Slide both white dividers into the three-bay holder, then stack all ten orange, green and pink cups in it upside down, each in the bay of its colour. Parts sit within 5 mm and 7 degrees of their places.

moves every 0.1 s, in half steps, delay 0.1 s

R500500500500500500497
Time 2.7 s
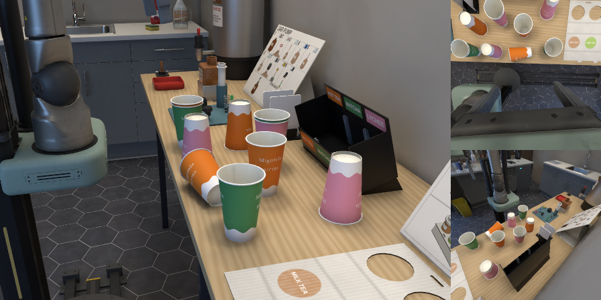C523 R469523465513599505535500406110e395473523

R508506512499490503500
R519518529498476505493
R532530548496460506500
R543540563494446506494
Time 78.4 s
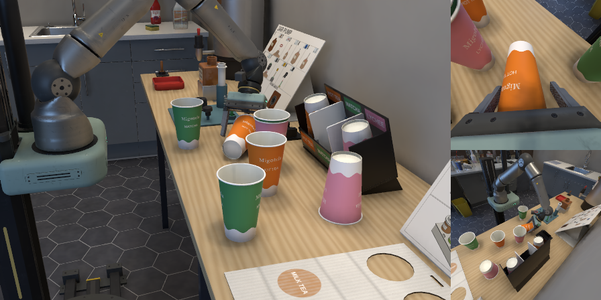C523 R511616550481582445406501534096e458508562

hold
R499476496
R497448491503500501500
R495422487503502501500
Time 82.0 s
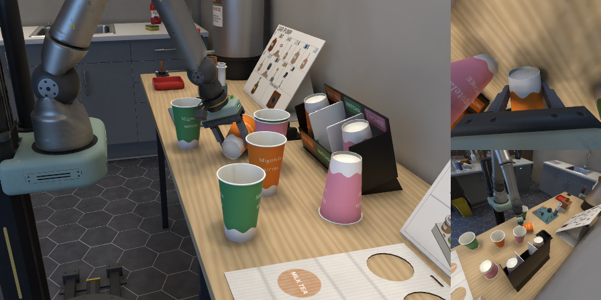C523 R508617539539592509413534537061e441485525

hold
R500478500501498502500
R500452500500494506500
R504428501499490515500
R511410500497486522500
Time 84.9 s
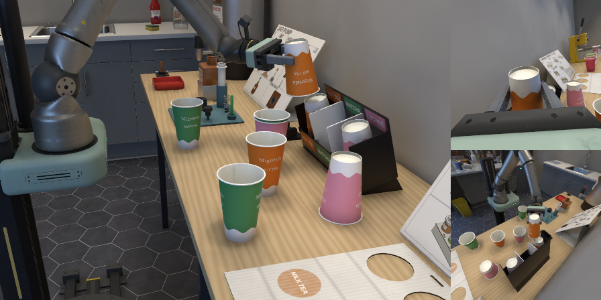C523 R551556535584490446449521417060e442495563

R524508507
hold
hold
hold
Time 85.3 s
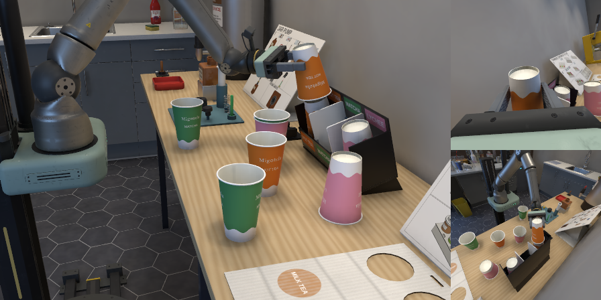C523 R554557536585488448451522415060e444497563

R507514502
R511532502
R517550505
R519560506501500497500
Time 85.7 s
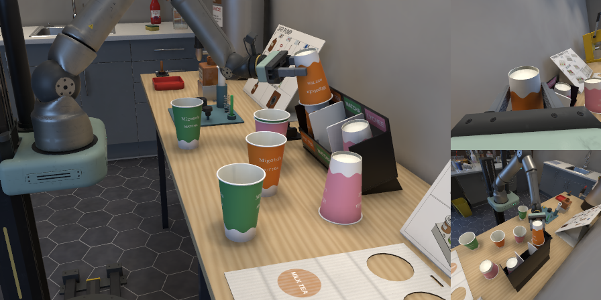C523 R557566537585488448451522415060e449501566

R521564505
R518560504500498500500
R511544502
R507528502
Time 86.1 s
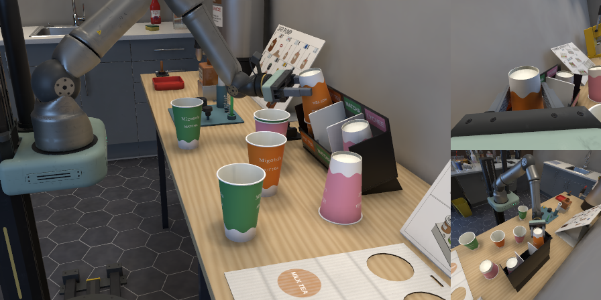C523 R561576537585488449452523415060e456511570

R504512501
R503504501500500500517
hold
hold
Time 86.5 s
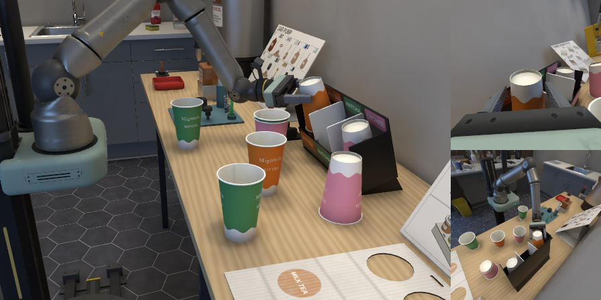C523 R561578538585488449452523415077e457513570

R500500500
hold
hold
R481488507501502502500
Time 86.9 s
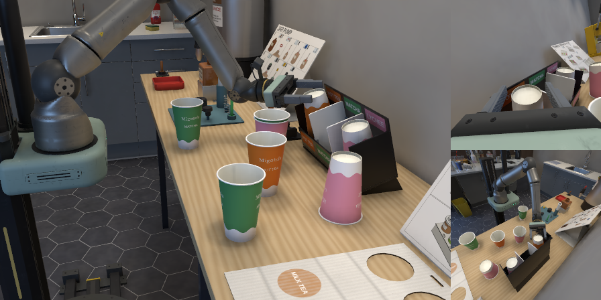C523 R561578538585488449452522415077e457513570

R462478511502502506503
R442482510512508521500
R432496501523514541503
R429506497529514551500
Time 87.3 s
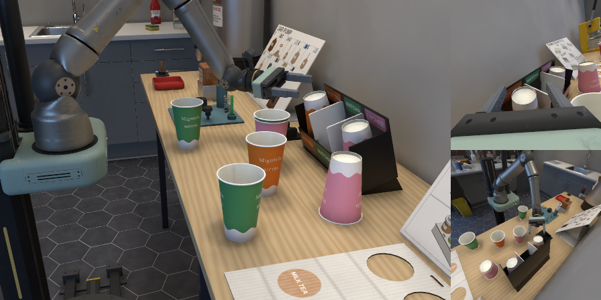C523 R549575539582507444444521420083e446499566

R434516494532514554503
R437520495536514553500
R434518498538514553500
R432518499539514552500
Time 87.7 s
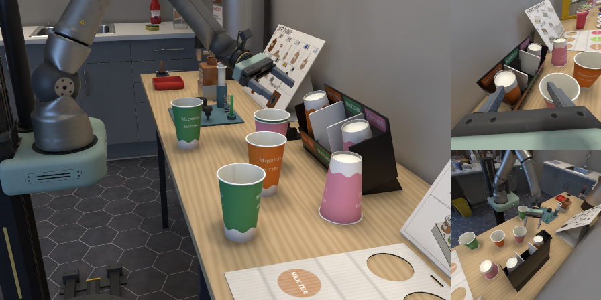C523 R532579538561557445427513433086e434486552

R432518501541514551506
R433518502544512548500
R432518505546512545500
R432516505546512545500
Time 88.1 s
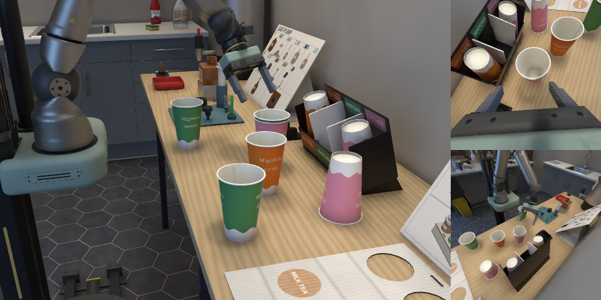C523 R517583539530589465418505443092e428480539

R430516506549512544506
R430514506553510541500
R431512507553510541500
R431508509554510538500
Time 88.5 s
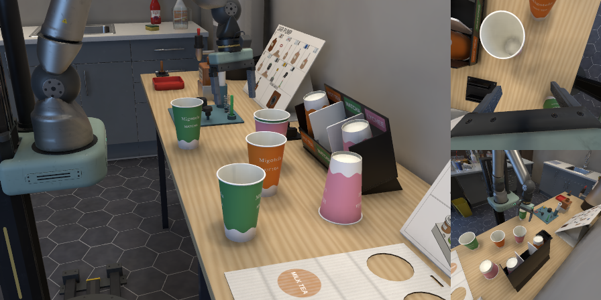C523 R503586540503600496413500450098e426479529

R434506511557512535506
R433504509558512533500
R435504508557510531500
R438502509558512526500
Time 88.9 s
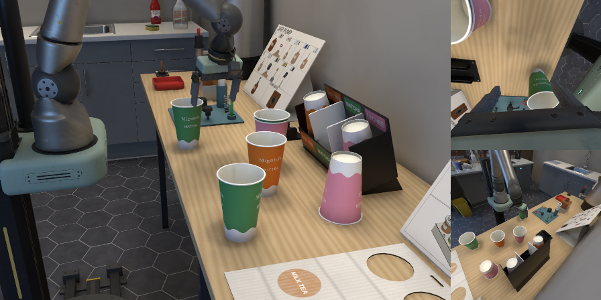C523 R487587542479588543409499458104e428479522

R441500508557512524504
R455498505546508518500
R472498504534506511500
R484498502517504507500
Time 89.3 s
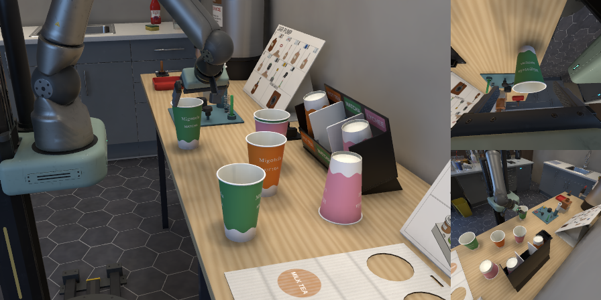C523 R478586544473568569407500463108e432481515

R496500499
hold
hold
hold
hold
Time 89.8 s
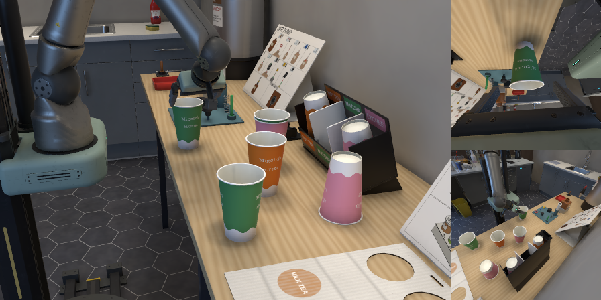C523 R478586544473567569407500464108e432481514

R494514513
R490528525
R486534532
R485538535
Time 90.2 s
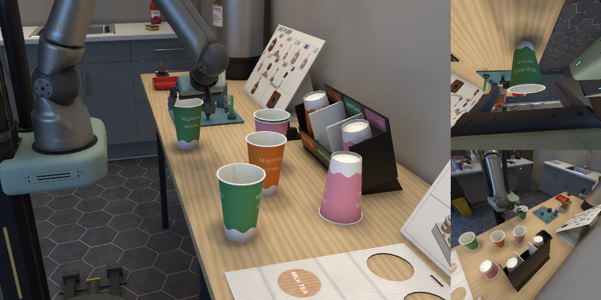C523 R476591548473567569407500463108e435482515

R484540538
R485540537
R487534530501500502500
R491526522
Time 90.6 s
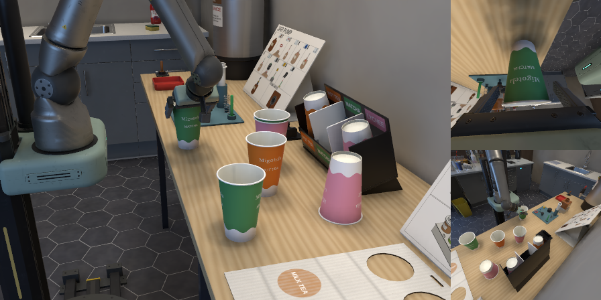C523 R472601557472567569407499463108e440485516

R496514512
R498504505
hold
hold
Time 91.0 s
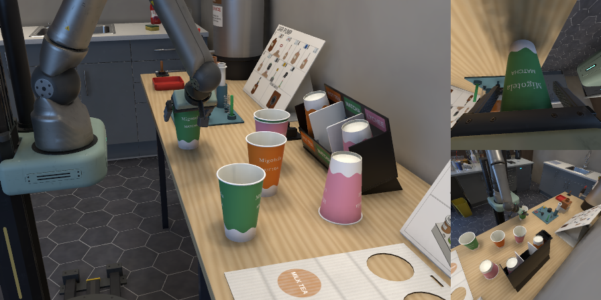C523 R472602558472567569407499463108e441485516

R500500500500500500463
hold
hold
hold
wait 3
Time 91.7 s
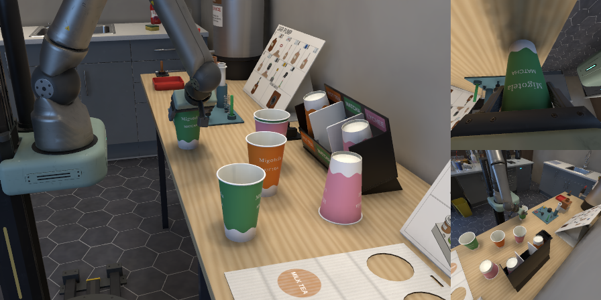C523 R472602558472567569407499463076e441485516

hold
R500500500499500498496
hold
hold
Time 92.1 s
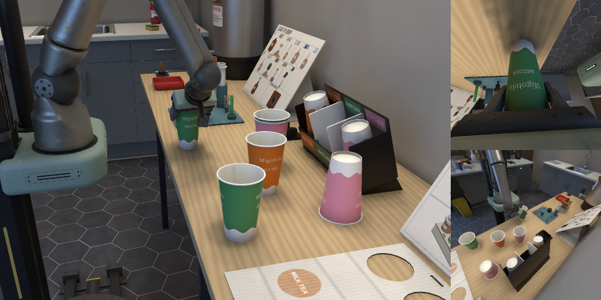C523 R472602558473567569407500463071e441485516

R509486501493504498500
R522472503483510493500
R535478504464516489500
R550494504449522486500
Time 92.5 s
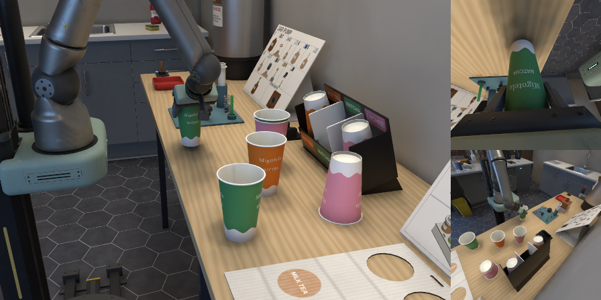C523 R476598558481578560405499470071e432481521

R556502503444524486500
R536502500465516491500
R513500500489506498500
hold
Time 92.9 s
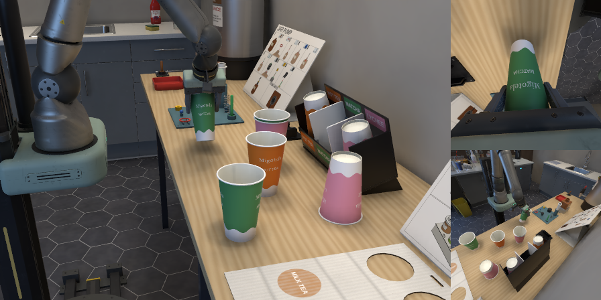C523 R484598559492592539402499482071e427479526

hold
R511502500487506498500
R523504500473512495500
R539512501458518494500
